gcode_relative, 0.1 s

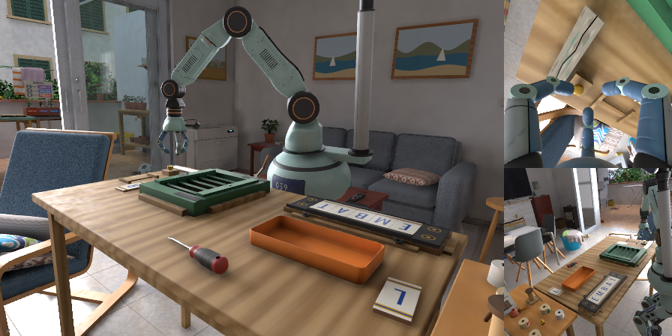R 250 -409 93, 0 0 -100, 100 9 0, 44, tips 0 -31 133, 26 15 133, -26 15 133. Base. Camera 1058 636 319, -76 -61 -21, -63 78 3

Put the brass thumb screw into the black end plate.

G91 G1 X0.0 Y-7.9 Z-10.8 A0.0 B0.0 C0.0 S44.6
